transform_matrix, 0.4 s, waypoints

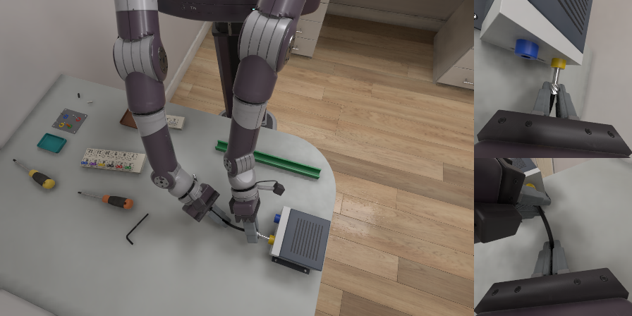R 608 -6 34, 40 66 -64, 86 -51 1, 7. L 644 83 58, 73 21 -65, 69 -17 71, 17. Base. Camera 709 78 742, -40 -8 -91, -8 100 -5
right matrix: 0.317 0.860 0.400 0.608 0.555 -0.510 0.657 -0.006 0.769 0.014 -0.639 0.034; gripper: 0.007
left matrix: -0.039 0.685 0.727 0.644 0.964 -0.166 0.208 0.083 0.264 0.709 -0.654 0.058; gripper: 0.017
base: 0.000 0.000 0.000

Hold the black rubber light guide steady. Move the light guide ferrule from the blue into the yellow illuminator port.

right matrix: 0.316 0.860 0.400 0.609 0.556 -0.510 0.657 -0.001 0.769 0.014 -0.639 0.034; gripper: 0.005
left matrix: -0.038 0.685 0.728 0.645 0.964 -0.167 0.207 0.085 0.264 0.709 -0.654 0.058; gripper: 0.000
